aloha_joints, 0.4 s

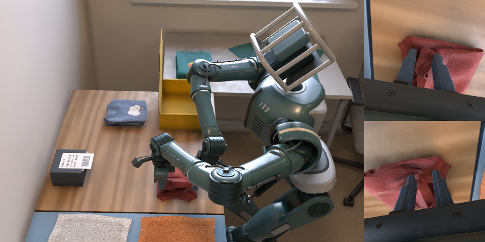R joints 103 -20 -104 85 -88 81 -75, 342 167 53, 24 -8 -97, 3 100 -7, 26. L joints 108 42 -115 103 -77 70 55, 460 166 57, 0 -10 -99, -1 -99 10, 26. Torso joints 257. Base. Camera 432 1168 1220, -3 -75 -66, -100 1 3
[1.878, 0.725, -2.002, 1.795, -1.336, 1.219, 0.966, 0.24, 1.806, -0.352, -1.808, 1.476, -1.538, 1.413, -1.302, 0.24, 0.257, 0.000, 0.000, 0.000]

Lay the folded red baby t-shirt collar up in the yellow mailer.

[1.939, 0.749, -1.956, 1.788, -1.276, 1.307, 0.938, 0.24, 1.869, -0.340, -1.730, 1.470, -1.483, 1.477, -1.327, 0.24, 0.259, 0.000, 0.000, 0.000]
